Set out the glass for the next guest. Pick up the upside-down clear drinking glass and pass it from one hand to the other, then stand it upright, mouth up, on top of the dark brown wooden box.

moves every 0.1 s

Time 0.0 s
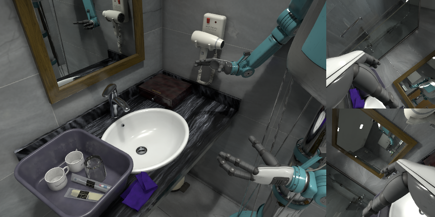C537 R552613483436483425424501565096t515488623i521606624m504606625e632564485 L551609354444491583583501556096t515512623i521394624m504394625e648571310

hold
R493501496 L495500498
R481502489502499499500 L487500496499500500500
R471502483505498498500 L479499494498500498500
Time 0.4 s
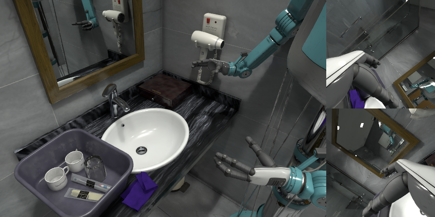C537 R546614480437485424423500564096t515488623i521606624m504606625e630564484 L547609353444492583583501556096t515512623i521394624m504394625e646572310

R464501480508497497500 L475499493496500497500
R463500478512496496500 L473498493494500496500
R463500477514496495500 L472497492493500495500
R464499476515495495500 L471495492492500494500
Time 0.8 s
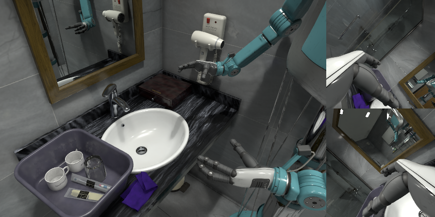C537 R530614470441502420420494559096t515488623i521606624m504606625e624564485 L535608350444503583583501556096t515512623i521394624m504394625e640572307

R464498475516495494500 L469494492491501494500
R464498473516495494500 L468494492490501494500
R465498472516495494500 L468493493490500493500
R467497472516495495500 L469492493491500493500
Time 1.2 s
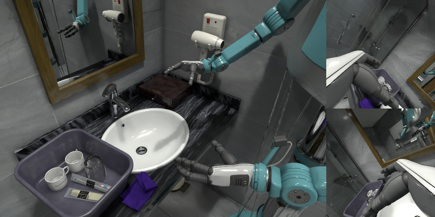C537 R515614458448526419414488550096t515488623i521606624m504606625e617563486 L521606347446520582584501555096t515512623i521394624m504394625e632570304

R468496471515495495500 L469491493491500494500
R468495469515495494500 L469491493491500494500
R469494468516494494500 L468490493491500493500
R470494467516494494500 L469489494491500493500
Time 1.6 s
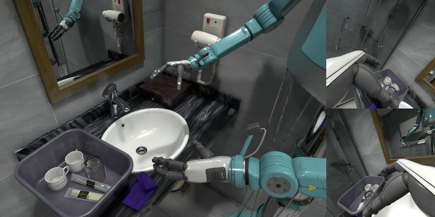C537 R502613445458549423409485540096t515488623i521606624m504606625e606561486 L508603344449536578584500554096t515512623i521394624m504394625e621568301

R471493466515495495500 L469488494490500494500
R473492464515495495500 L470488495490501494500
R474492463516495494500 L470487495491501494500
R475491463516495494500 L472487495492500494500
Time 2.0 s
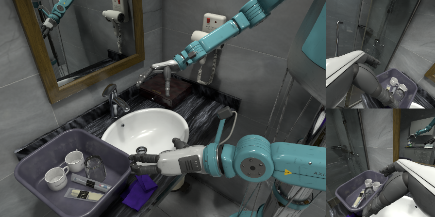C537 R490611430468568434406485529096t515488623i521606624m504606625e590556483 L495598342454550573585500553096t515512623i521394624m504394625e607562298

R477491463515495495500 L474487496492500494500
R480491463514495495500 L476487497493500495500e472482497
R482490464512496496500 L478487497495500497500
R485490467508497497500 L480488497496500498500
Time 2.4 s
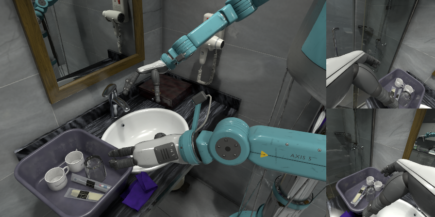C537 R481607415477581446403486520096t515488623i521606624m504606625e573547475 L485593341457560568585500553096t515512623i521394624m504394625e595555298

R488492469504498498500e479488476 L482490498
R492494479 L487493499499500499500
R496497491501500500500 L495496499
L500499500
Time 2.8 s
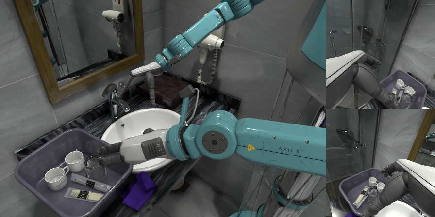C537 R478606407479583449403487519096t515488623i521606624m504606625e567543468 L480590340458561567585500553096t515512623i521394624m504394625e590551299

hold
L500500500
R500500500
hold
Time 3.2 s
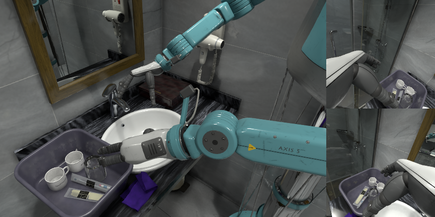C537 R478605407479583449403487519096t515488623i521606624m504606625e567543468 L480591340458561567585500553096t515512623i521394624m504394625e590551299

hold
Re500503503 Le500503497
hold
R500499500e499504505 Le500506497
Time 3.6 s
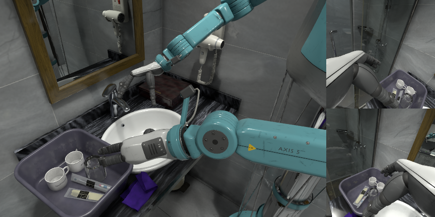C537 R479605407479583448403487519096t515488623i521606624m504606625e567544469 L480590340458561567585500553096t515512623i521394624m504394625e590552298

Re499504505 Le500506497
Re499505505 Le500508496
Re498505505 Le500507496
Re498506505 L500499500e500509496
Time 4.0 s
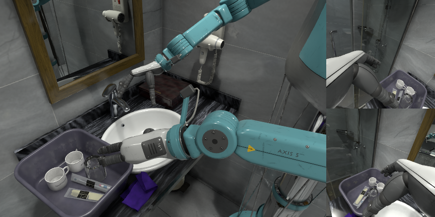C537 R479605407479583448403487519096t515488623i521606624m504606625e567547471 L480590340458561567585500553096t515512623i521394624m504394625e590555296

Re498507506 Le500509496
Re498507506 Le500510496
Re498507506 Le499511496
Re498508506 Le499511495
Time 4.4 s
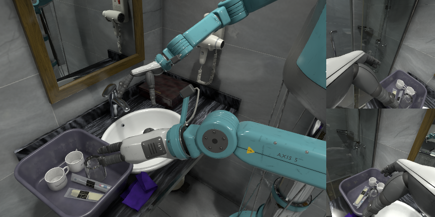C537 R479605407479583448403487519096t515488623i521606624m504606625e566550473 L480590340458561567585500553096t515512623i521394624m504394625e590559295

Re498509506 Le499511495
Re498509506 Le498512495
Re497509506 Le498513495
Re497510507 Le498514495
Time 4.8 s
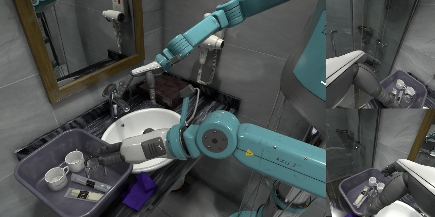C537 R479605408479583449403487519096t515488623i521606624m504606625e565554476 L480590340458561567585500553096t515512623i521394624m504394625e589565293

Re497510506 Le497514495
Re497511506 Le497514495
R499499500e497511506 Le497514496
Re497511505 Le497514496
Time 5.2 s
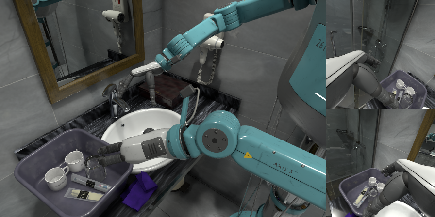C537 R479605407479583448403487519096t515488623i521606624m504606625e564558479 L480590340458561567584500553096t515512623i521394624m504394625e588571291

Re497511505 Le496513496
Re497511505 Le496513496
Re497511505 Le496513496
Re497512504 L500499500e495513497
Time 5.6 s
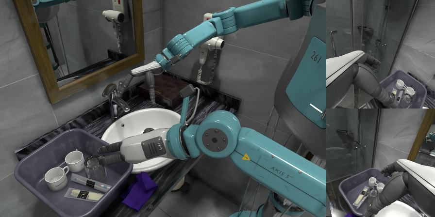C537 R478605407479583448403487519096t515488623i521606624m504606625e563563481 L480590340458561567585500553096t515512623i521394624m504394625e586577289

Re497512504 Le495514497
Re497512504 Le495514497
Re497512504 Le495514498
Re497511503 Le494513498
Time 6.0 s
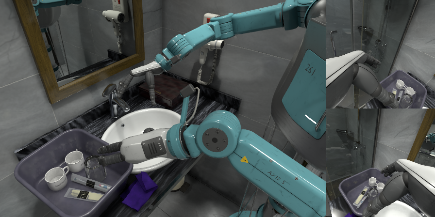C537 R479605407479583448403487519096t515488623i521606624m504606625e562569483 L480590340458561567585500553096t515512623i521394624m504394625e584583288

Re497511503 Le494512498
Re497511503 Le494512498
Re497512503 Le494512498
R500500500e497512502 Le494512498
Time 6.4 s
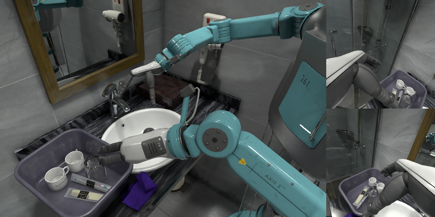C537 R479605408479583448403487519096t515488623i521606624m504606625e560574484 L480590340458561567585500553096t515512623i521394624m504394625e581588287

Re497511502 L500500500e494512499
Re497511502 Le494511499
Re497511502 Le494511499
Re496511501 Le493511499
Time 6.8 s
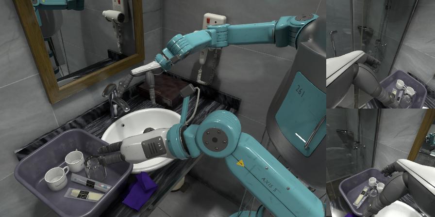C537 R479605407479583448403487519096t515488623i521606624m504606625e559579484 L480590340458561567585500553096t515512623i521394624m504394625e578593287

Re496511501 Le493512499
Re496512501 Le493511499
Re496512501 Le493511499
Re496512501 Le492511500
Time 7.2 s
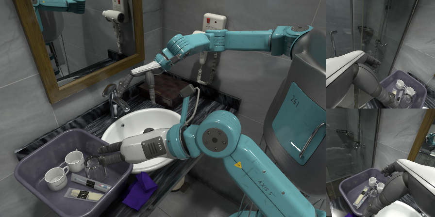C537 R479605407479583448403487519096t515488623i521606624m504606625e557584485 L480590340458561567585500553096t515512623i521394624m504394625e575598286

Re496512501 Le492511500
R500500500e496512500 Le492511500
Re496512500 Le492511500
Re495511500 Le492511500
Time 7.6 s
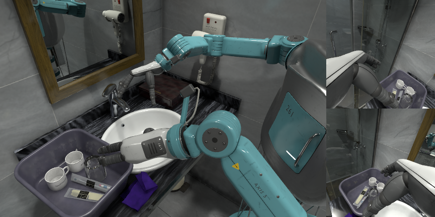C537 R479605407479583448403487519096t515488623i521606624m504606625e555589485 L480590340458561567585500553096t515512623i521394624m504394625e572603286

R500500500e495512500 Le491511500
Re495511499 Le492509501
Re496509499 Le494508501
Re496508499 Le495507500
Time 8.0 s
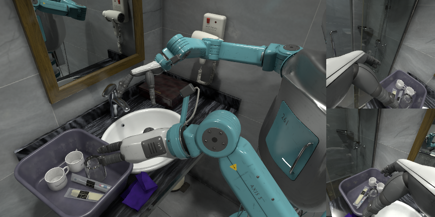C537 R479605408479583449403487519096t515488623i521606624m504606625e553593485 L480590340458561567585500553096t515512623i521394624m504394625e568607287

Re497508499 L500501500e495507500
Re497507499 L500502500e495506500
Re497506499 Le496505500
R500501500e497506499 Le496505501
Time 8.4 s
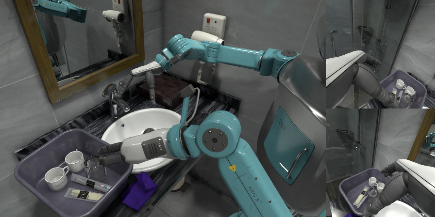C537 R479605407479583448403487519096t515488623i521606624m504606625e552596484 L480590340458561567585500553096t515512623i521394624m504394625e566609287

Re498505499 Le496505501
Re498505500 Le496504500
R500501500
Re499504500 Le498503500
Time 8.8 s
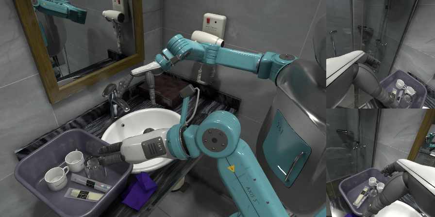C537 R479605407479583448403487519096t515488623i521606624m504606625e551598484 L480590340458561567585500553096t515512623i521394624m504394625e565611287

L500500500
hold
hold
hold
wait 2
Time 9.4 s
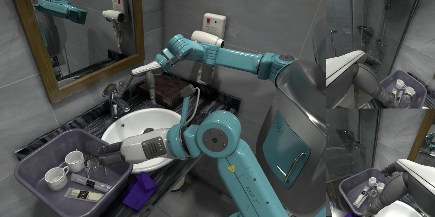C537 R479605407479583448403487519096t515488623i521606624m504606625e550599484 L480590340458561567585500553096t515512623i521394624m504394625e564611287

Re499502500 Le499502500
R500500500 L500500500
hold
Re499502499 Le498502500
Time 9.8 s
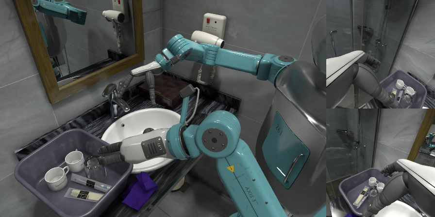C537 R479605408479583448403487519096t515488623i521606624m504606625e550599484 L480590340458561567585500553096t515512623i521394624m504394625e564611287

hold
Re497505499 L500500500e496504501
Re497505499 Le495504501
Re496506498 Le495505501
